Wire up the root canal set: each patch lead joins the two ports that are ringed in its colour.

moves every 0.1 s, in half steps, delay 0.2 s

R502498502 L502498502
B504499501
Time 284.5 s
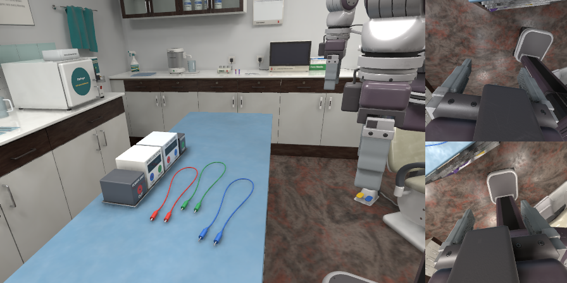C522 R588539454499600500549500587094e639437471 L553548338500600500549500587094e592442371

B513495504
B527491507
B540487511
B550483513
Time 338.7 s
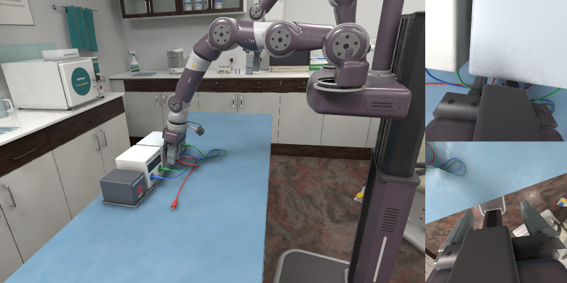C522 R541539544494600503540500592094e596437528 L458610480481598506528500596031e510499461

L519462493500490502500
L520470489498482502500
L520472473498474500500
L518476456498466500500
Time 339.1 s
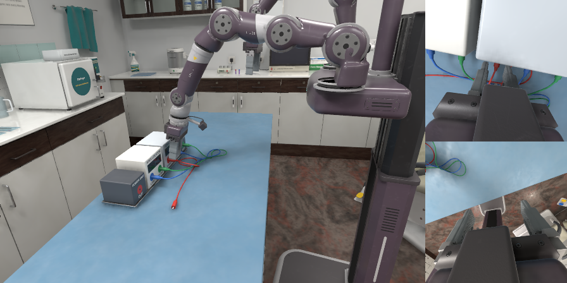C522 R541539544494600503540500592094e596437528 L461605479479598505523500597031e511493461

L510486441500462500500
L505496436500460502500
L502502432498460502500
L501502434498460502500
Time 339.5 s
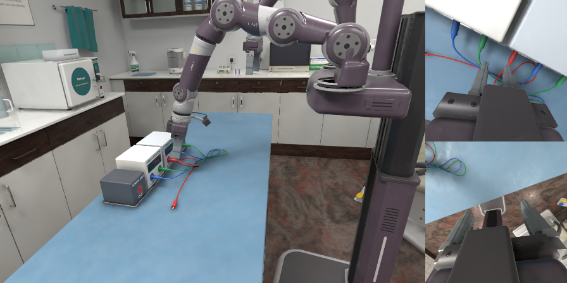C522 R541539544494600503540500592094e596437528 L463601469479598500498500600031e512486458

L501502434498460502500
L501500434498460502500
L503502434498460502500
L503502434498460502500
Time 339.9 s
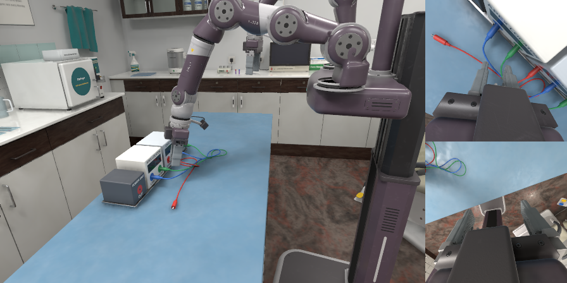C522 R541539544494600503540500592094e596437528 L463602454479597492466501594031e510485450

L503502434498460502500
L501500436500462502500
L503500436500462502500
L503502436498460500500
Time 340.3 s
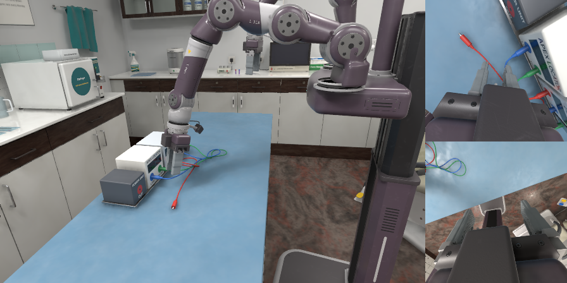C522 R541539544494600503540500592094e596437528 L463603442481597486444501583031e509486445

L503502434498460500500
L503502436498460502500
L503504436498462502500
L505508438498462502500
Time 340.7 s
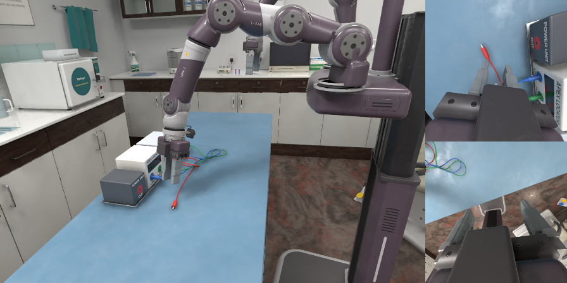C522 R541539544494600503540500592094e596437528 L463603428486597481423501563031e508487438

L505512438498460502500
L504518440498460502500
L503524448500464502500
L504526456500468502500
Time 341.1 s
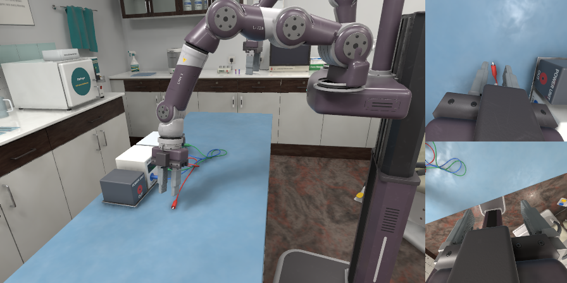C522 R541539544494600503540500592094e596437528 L463606415491597476408501538031e508491430

L504516474498480502500
hold
hold
hold
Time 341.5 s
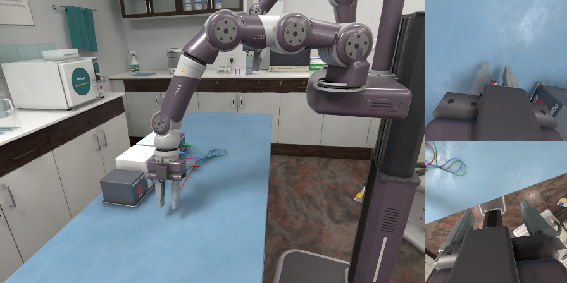C522 R541539544494600503540500592094e596437528 L463611407495597475402500520031e507497425

hold
hold
L503502519500496500500
L507504539500492500500
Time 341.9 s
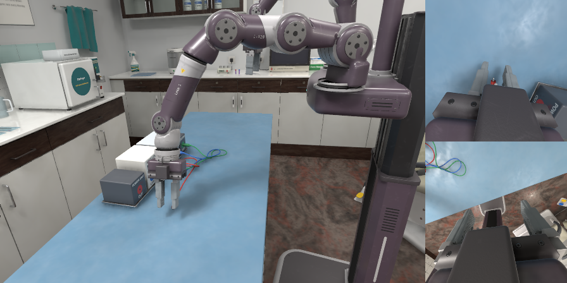C522 R541539544494600503540500592094e596437528 L463610407495597474402500521031e507497425

L510506556500490500500
L512506560500488500500
L509510552502490500500
L507516535502494500500
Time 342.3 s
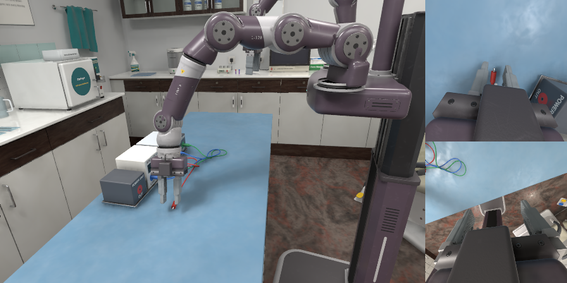C522 R541539544494600503540500592094e596437528 L465612415496597474401500515031e506498430

L505522519
L503526507
L502522500500500502500
L502516500
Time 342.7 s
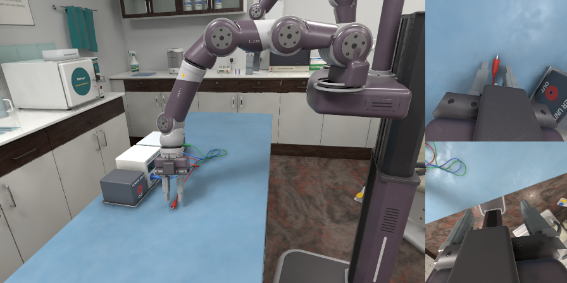C522 R541539544494600503540500592094e596437528 L465616422498597475401500511031e506501435

L502506500
hold
L502498500
L502498500500500500468
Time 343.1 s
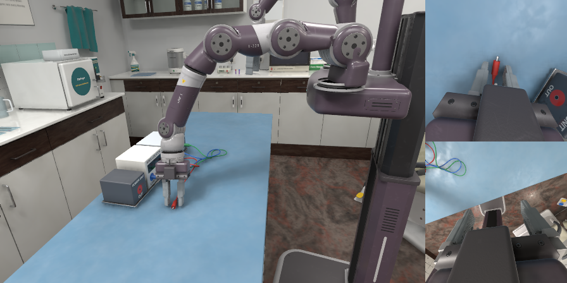C522 R541539544494600503540500592094e596437528 L465619422497597474401500511031e506504435

hold
hold
hold
hold
hold
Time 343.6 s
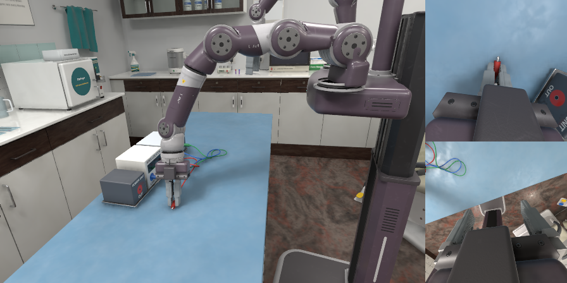C522 R541539544494600503540500592094e596437528 L465619422497597474401500511011e506505435

L500492500500516500500
L498486502500532500500
L496482501500540500500
L494480501500540500500
L494482501500538500500
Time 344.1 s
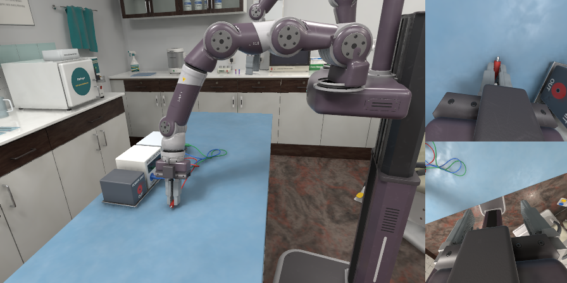C522 R541539544494600503540500592094e596437528 L465618422493597475403500525011e506503435

L496482501500538500500
L493484503500540500500
L493484503500540500500
L492484503500540500500
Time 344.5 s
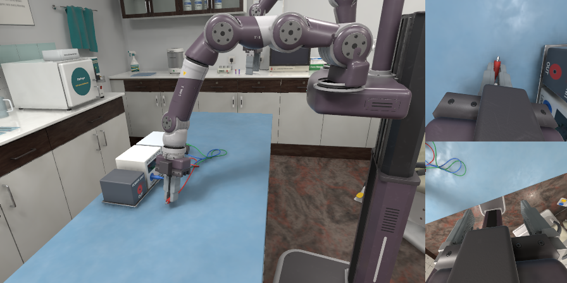C522 R541539544494600503540500592094e596437528 L463614422487597478414500552011e506498434

L492484503500540500500
L491486505500538500500
L491486505500538500500
L489486505500540502500
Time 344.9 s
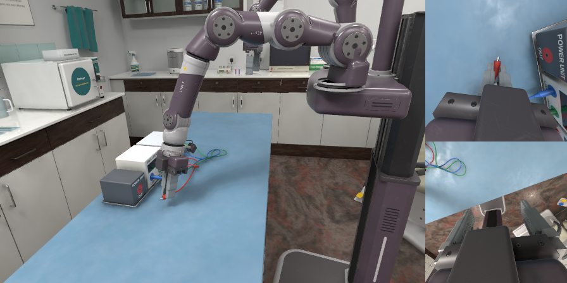C522 R541539544494600503540500592094e596437528 L461611423481597483436500577011e507494432

L489488505500540500500
L489490505500540500500
L487492506502540500500
L485494506502540500500
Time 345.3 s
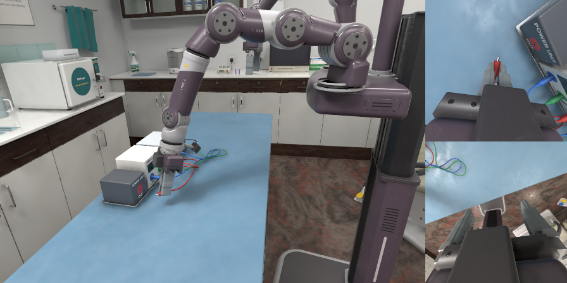C522 R541539544494600503540500592094e596437528 L458609424476597490460500592011e507493431

L487496506500540500500
L487496506500540502500
L487498506500542502500
L487500506500542500500
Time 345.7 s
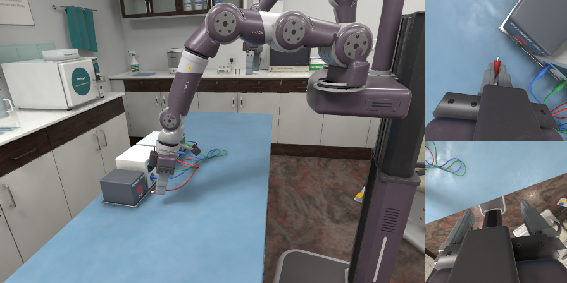C522 R541539544494600503540500592094e596437528 L455609425475597496484500599011e507493429

L487502506500542500500
L487502506500540500500
L489502507500538500500
L493500505502524502500
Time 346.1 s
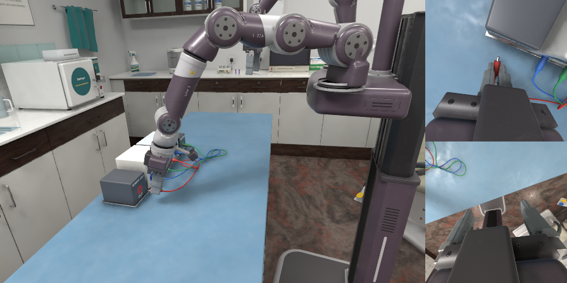C522 R541539544494600503540500592094e596437528 L451610426475597504517500599011e507496426

L500498502502510502500
hold
hold
hold
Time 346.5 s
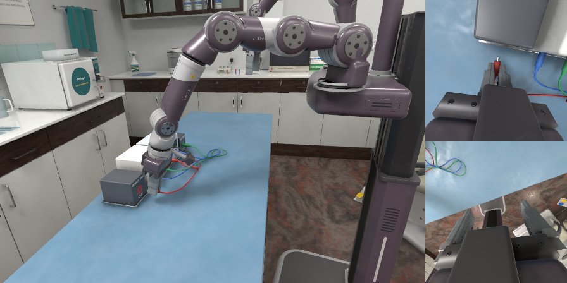C522 R541539544494600503540500592094e596437528 L450610426475596508528499596011e506498425

hold
L491498505498500500500
L481498507498500498500
L481498507
L483498506
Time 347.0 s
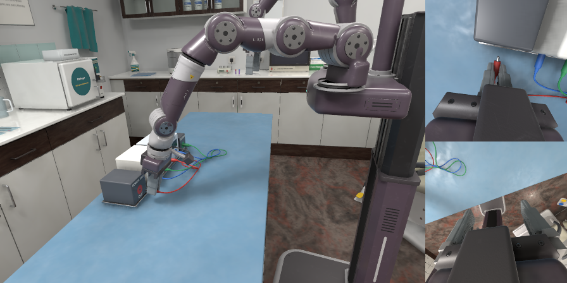C522 R541539544494600503540500592094e596437528 L449610427475597507528500596011e506498426

L485498506
L485496506
L485496506
L481496507
